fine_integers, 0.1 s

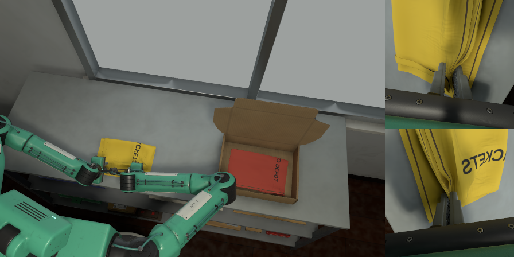R 474 -98 23, 51 2 -86, 86 1 51, 2. L 473 71 23, 50 0 -86, -86 -1 -50, 14. Base. Camera 9 -415 1457, 45 7 -89, 16 -99 0
47352,-9809,2332,19141,19405,5361,240,47316,7095,2319,-19384,19155,-5231,1395,0,0,0

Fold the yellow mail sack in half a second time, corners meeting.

47354,-9811,2277,19150,19403,5355,0,47283,6899,2244,-19379,19156,-5233,1395,1,-3,0
